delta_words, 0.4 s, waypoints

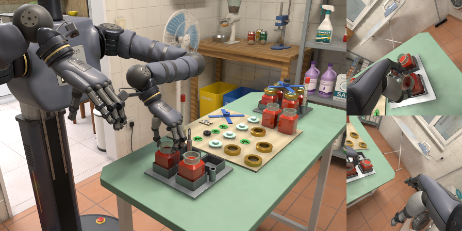R -167 270 625, 0 100 0, 96 0 -28, 96, tips 15 -12 123, 21 106 124, 4 106 125, -13 107 122, -28 104 102. L -23 458 848, 0 100 0, -86 0 51, 40, tips 15 -19 124, 24 -74 125, 6 -74 126, -10 -42 56, -22 -41 51. Base. Camera 557, 0 39 92, 100 1 0

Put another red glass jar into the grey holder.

R right 0 L up 1 open 12t500507500i500493500m500493500r500500501l500501501 B500500500
